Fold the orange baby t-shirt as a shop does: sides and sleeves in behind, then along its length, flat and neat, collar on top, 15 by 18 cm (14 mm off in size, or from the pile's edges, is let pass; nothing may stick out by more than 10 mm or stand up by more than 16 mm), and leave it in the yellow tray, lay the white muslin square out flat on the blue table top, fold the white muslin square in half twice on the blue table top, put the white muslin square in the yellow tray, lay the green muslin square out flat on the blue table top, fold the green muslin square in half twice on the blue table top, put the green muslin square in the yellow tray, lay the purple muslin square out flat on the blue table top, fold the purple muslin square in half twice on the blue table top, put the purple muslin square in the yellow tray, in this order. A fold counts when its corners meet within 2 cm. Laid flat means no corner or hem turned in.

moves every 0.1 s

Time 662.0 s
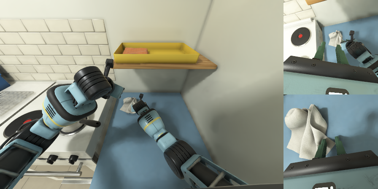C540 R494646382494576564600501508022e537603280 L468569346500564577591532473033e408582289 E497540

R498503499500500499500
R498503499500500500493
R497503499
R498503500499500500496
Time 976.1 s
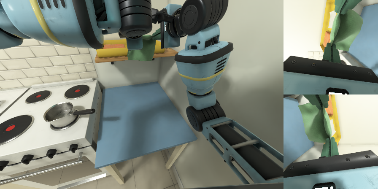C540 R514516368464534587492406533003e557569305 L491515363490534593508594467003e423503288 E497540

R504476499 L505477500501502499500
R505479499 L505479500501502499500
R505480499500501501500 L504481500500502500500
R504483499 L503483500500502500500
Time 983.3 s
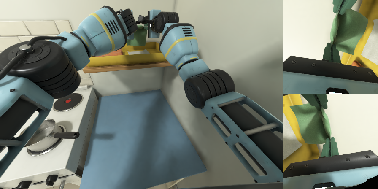C540 R506511422463512592498401512003e548542307 L483511418494512599502599488003e450523298 E497540

hold
hold
hold
hold
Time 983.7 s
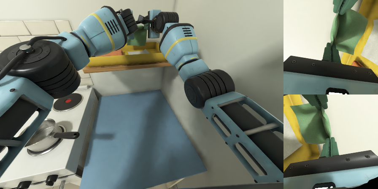C540 R506511422463512592498401512003e548542307 L483511418494512599502599488003e450523298 E497540

R500502501501500500500 L500502501
R500504503 L500504502501500500500
R500506504501500500500 L500506503
R500506503 L499507504501500500500
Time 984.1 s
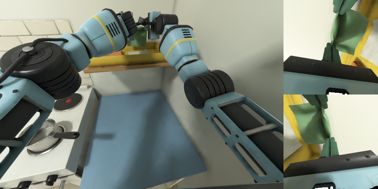C540 R506513423463511592498401511003e548542307 L483513419495512599502599489003e450524298 E497540

R500508503501500500500 L499508503
R500509503 L500508503
R499511503 L500510503
R499513503 L500512503
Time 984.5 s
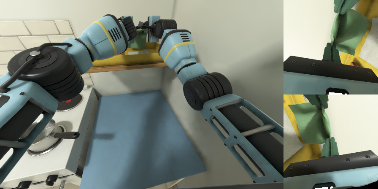C540 R506516424463510592498401510003e548544307 L483516420494511599502599489003e451526299 E497540

R499513503499500500500 L499513503
R500512502 L499512502499500500500
R500508499497500500500 L500509499497500500500
R501504496496500499500 L501505496496500500500
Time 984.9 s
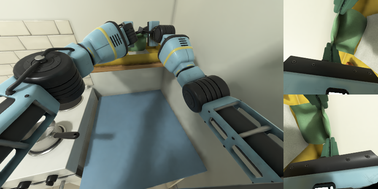C540 R506521425464512592498401512003e548547307 L482521421495512599502599488003e450528299 E497540

R502500491495500499500 L502501491495500499500
R503502488493500499500 L502501488494499498500
R503502488493500499500 L502501488493500498500e490489499
R502502490494500499500 L502501490494500499500
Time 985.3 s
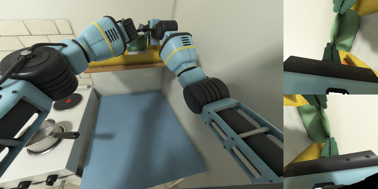C540 R507522420464521591496402521003e549549307 L483522417495521598505598479003e446525299 E497540

R501502492495500498500 L502502492494500499500
R501501493495500499500 L502502493494500499500
R501501493495500499500 L501501493495500499500
R501502494495500499500 L501502493496500499500
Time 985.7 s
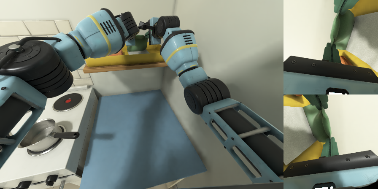C540 R507523417464529589494404529003e550549307 L484523413495529595506596471003e444523299 E497540

R501502495496500499500 L501502495496500499500
R501502496496500499500 L501502496496500499500
R501502496497500499500 L501501496497500500500
R501501497498500500500 L501501497498500500500
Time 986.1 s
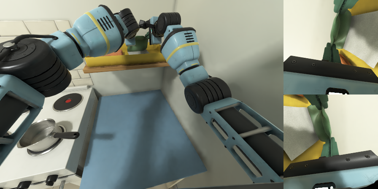C540 R508524415465534587493406534003e550548307 L484524411495534594507594466003e443522298 E497540

R500501498498500500500
R500500500
hold
hold
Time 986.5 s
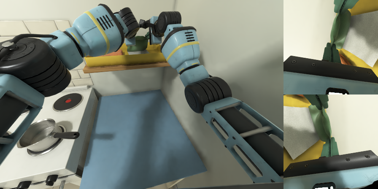C540 R508524414465536587493407535003e550548307 L484524411495535593507593465003e443522298 E497540

hold
hold
R500501497498500500500 L500502497497500499500
R501503495496500499500 L501504495495500499500
R502505493494500498500 L501505494494500499500
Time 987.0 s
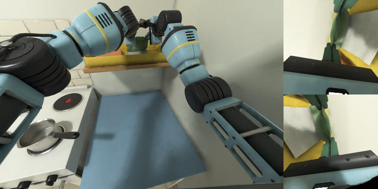C540 R508525413465539585492408539003e550548307 L485525410496540592508592461003e443522298 E497540

R502507492493500498500 L502506492493500499500
R502508491491500498500 L502507491491500498500
R502509491490500498500 L502509490490500498500
R502510490489500498500 L502511489489500498500
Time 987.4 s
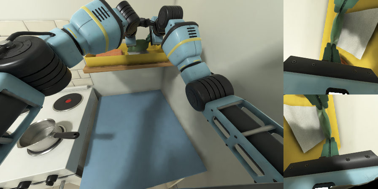C540 R509528409467551579490414551003e550546307 L486528406497551586510586449003e444521298 E497540

R502513489489500498500 L502512489489500498500
R502513488489500498500 L503512489489500497500
R502513489489500498500 L502513489489500498500
R502513489489500498500 L502514489489500498500
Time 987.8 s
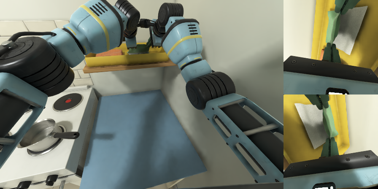C540 R510533405468562571488423562003e550544307 L486533401499563578512577438003e446521298 E497540

R502514489489500498500 L502515489490500498500
R502514490490499498500 L502514490491500498500
R501513491492499498500 L502513491491500498500
R501511492494500498500 L502511492493500499500
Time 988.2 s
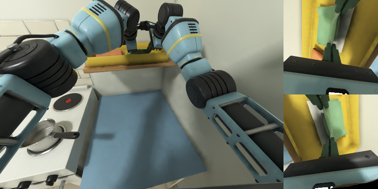C540 R511540400470573561485433573003e550542307 L487540397501574567515566426003e447523298 E497540

R501510494495500499500 L501509494495500499500
R501505497497500500500 L500505497
L500502499
L500500500499500500500
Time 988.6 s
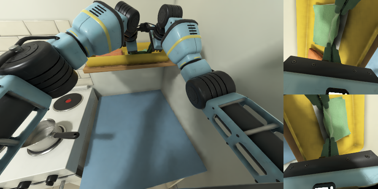C540 R511542399470576558485436575003e550543307 L488542396501576565515564424003e447523298 E497540

hold
hold
hold
R499500500500500500510 L499500501501500500510
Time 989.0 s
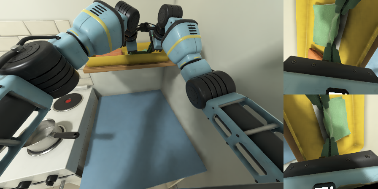C540 R511542399470576558485436575003e550543307 L488542396501577564515563424005e448523298 E497540

R499500501500500500507 L499499501500500500506
R499499502 L499499502
R500498502499500500505
L501499501500500500506
